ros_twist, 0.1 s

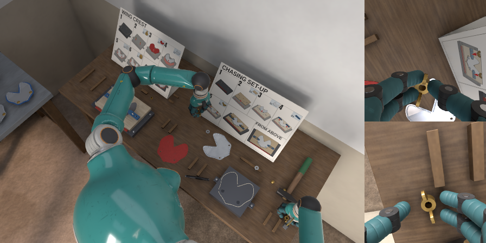R 485 -346 23, 0 0 -100, -14 99 -1, 34, tips 0 -26 145, 12 25 146, -12 25 146. L 467 230 127, 1 -1 -100, 98 -21 1, 6, tips 0 11 145, 12 -9 146, -12 -14 147. Base. Camera 32 -259 1266, 26 39 -88, 80 -60 -2

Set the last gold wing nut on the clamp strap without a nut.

right_twist: {linear: {x: 0.001, y: 0.000, z: -0.025}, angular: {x: 0.00, y: 0.00, z: 0.09}}
right_gripper: {position: 0.034}
right_thumb: {thumb_x: 0.000, thumb_y: 0.000, thumb_z: 0.000}
right_index: {index_x: 0.000, index_y: 0.000, index_z: 0.000}
right_middle: {middle_x: 0.000, middle_y: 0.000, middle_z: 0.000}
left_twist: {linear: {x: 0.000, y: 0.000, z: 0.000}, angular: {x: 0.00, y: 0.00, z: 0.00}}
left_gripper: {position: 0.000}
left_thumb: {thumb_x: 0.000, thumb_y: 0.000, thumb_z: 0.000}
left_index: {index_x: 0.000, index_y: 0.000, index_z: 0.000}
left_middle: {middle_x: 0.000, middle_y: 0.000, middle_z: 0.000}
cmd_vel: {linear: {x: 0.000, y: 0.000}, angular: {z: 0.00}}
